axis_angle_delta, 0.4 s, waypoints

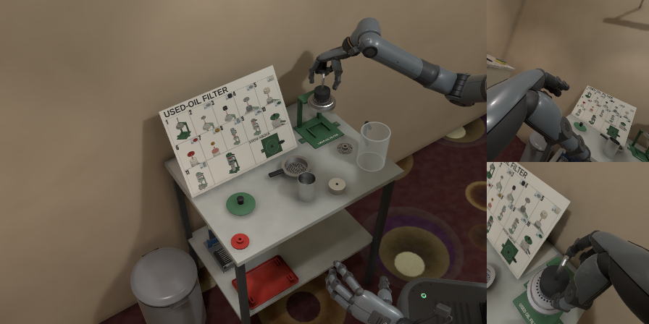R 569 -467 946, 12 27 -96, 91 -42 0, 42, tips 17 6 123, 27 86 125, 6 44 74, -13 40 66. L 455 296 991, 23 -92 -31, -92 -10 -38, 96, tips 17 13 122, 29 -106 123, 6 -107 125, -18 -107 121. Base. Camera 558 924 1978, 15 -69 -71, -99 -16 -6

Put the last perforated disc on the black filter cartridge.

right position: -0.4 -0.9 3.6; rotation: 0.33 0.93 0.14 0.1; thumb: 0.0 0.0 0.0; index: 0.0 0.0 0.0; middle: 0.0 0.0 0.0; ring: 0.0 0.0 0.0
left position: 0.0 0.0 0.0
